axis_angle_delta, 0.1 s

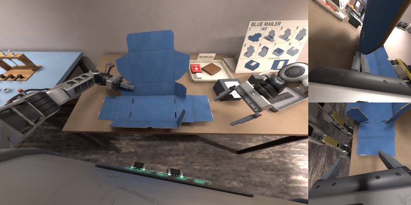R 377 -248 913, -21 58 -79, 93 38 3, 110. L 483 191 870, -6 -98 -19, -90 -3 43, 3. Base. Head 9 55. Camera 112 11 1285, 57 9 -82, 16 -99 0

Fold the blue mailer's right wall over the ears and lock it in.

right position: -1.5 -1.2 -1.0; rotation: -0.02 0.28 -0.96 8.7; gripper: 11.0
left position: 0.0 0.0 0.2; rotation: -0.71 -0.71 0.01 1.1; gripper: 0.0
base: 0.0 0.0 0.0
head: 0.0 -0.1
